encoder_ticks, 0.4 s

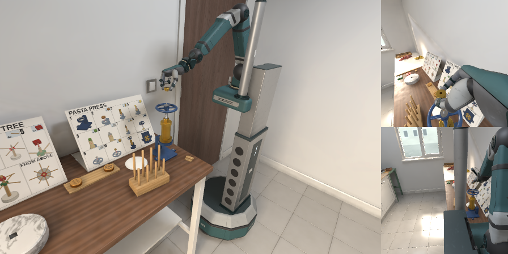R joints -80 13 120 -9 60, 125 586 1245, -43 57 -70, 80 59 0, 10, tips 15 29 124, 15 64 125, 7 45 64. Torso joints 792. Base. Camera -587 1224 1528, 58 -68 -45, -73 -68 8
1137,2198,3416,1942,2728,10,15,29,124,15,64,125,7,45,64,792,0,0,2048

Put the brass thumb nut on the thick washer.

1138,2221,3425,1909,2727,0,16,42,120,17,51,121,7,45,63,792,0,0,2048
